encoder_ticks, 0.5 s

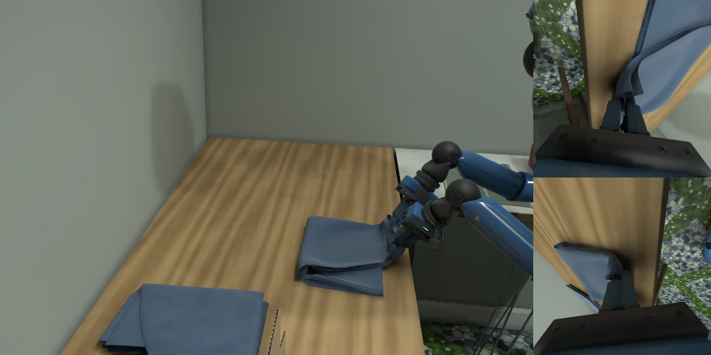R joints -12 -19 134 12 -78 -83, 415 -99 824, 54 32 -78, -82 -2 -58, 4. L joints -34 -13 130 -4 -78 -61, 412 7 823, 55 -30 -78, 82 1 57, 12. Torso joints 588. Base. Camera 546 1280 1546, 14 -90 -40, -99 -16 1
1911,1828,3576,2182,1164,1098,4,1658,1895,3523,2005,1166,1354,12,588,0,0,2048

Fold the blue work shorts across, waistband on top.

1908,1812,3575,2180,1182,1098,0,1650,1882,3521,2000,1180,1363,5,588,0,0,2048
